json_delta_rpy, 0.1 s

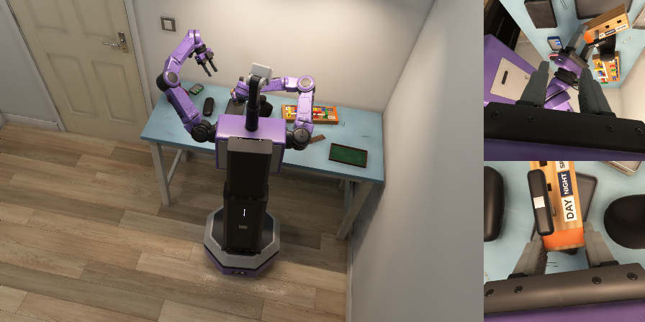R 461 91 919, 45 14 -88, 29 -96 0, 49. L 467 238 1119, -29 -51 -81, 87 -50 1, 42. Base. Camera -1232 4 2455, 63 2 -78, 7 -100 4

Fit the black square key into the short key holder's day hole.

{"right": {"position": {"x": 0.3, "y": 6.2, "z": -9.3}, "rotation": {"roll": 0.1, "pitch": -0.1, "yaw": -5.2}, "grip": 0.42}, "left": {"position": {"x": -0.9, "y": 1.0, "z": 0.2}}}
